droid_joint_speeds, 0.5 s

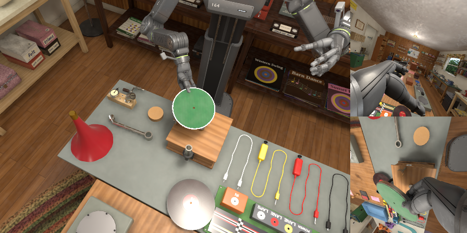R joints 20 29 -33 123 -148 70 8, 519 -62 286, 77 64 -8, -4 -7 -100, 3, tips 14 33 103, 18 48 104, 6 48 104, -11 46 101, -22 45 91. L joints 20 49 16 128 70 -58 66, 499 253 555, 41 -84 -34, -90 -33 -28, 81, tips 13 10 103, 18 -89 104, 3 -89 105, -11 -90 102, -24 -88 86. Torso joints 850. Base. Camera 1062 33 989, -50 -13 -85, -30 95 3

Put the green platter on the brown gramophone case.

[-0.17, -0.04, -0.21, -0.34, -0.28, -0.64, -0.26, 1.00, 0.000, 0.000, 0.000, 0.000, 0.000, 0.000, 0.000, 0.000, 0.000, 0.000, 0.000, 0.000, 0.000, 0.000, 0.000, 0.00, 0.00, 0.00, 0.00, 0.00, 0.00, 0.00, 0.00, 0.000, 0.000, 0.000, 0.000, 0.000, 0.000, 0.000, 0.000, 0.000, 0.000, 0.000, 0.000, 0.000, 0.000, 0.000, 0.000, 0.000, 0.000, 0.000]
